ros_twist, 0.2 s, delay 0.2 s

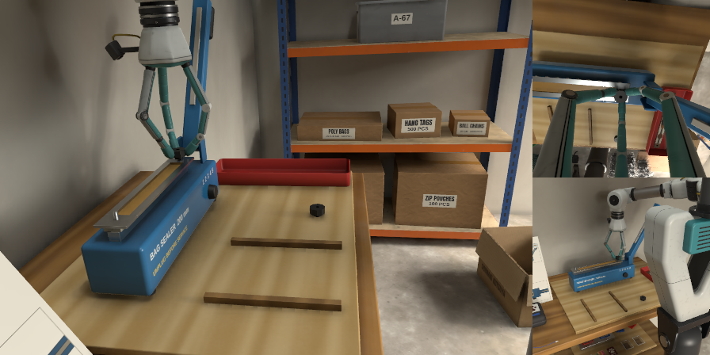R 634 -115 133, 0 0 -100, -42 -91 0, 19, tips 0 -16 197, 12 8 198, -14 10 198. Base. Camera 351 551 349, 18 -91 -36, -98 -17 -6

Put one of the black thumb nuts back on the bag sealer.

twist: {linear: {x: 0.002, y: 0.000, z: -0.001}, angular: {x: 0.01, y: -0.03, z: -2.19}}
gripper: {position: 0.036}
thumb: {thumb_x: 0.000, thumb_y: 0.000, thumb_z: 0.000}
index: {index_x: -0.005, index_y: 0.000, index_z: -0.002}
middle: {middle_x: 0.000, middle_y: 0.000, middle_z: 0.000}
cmd_vel: {linear: {x: 0.000, y: 0.000}, angular: {z: 0.00}}
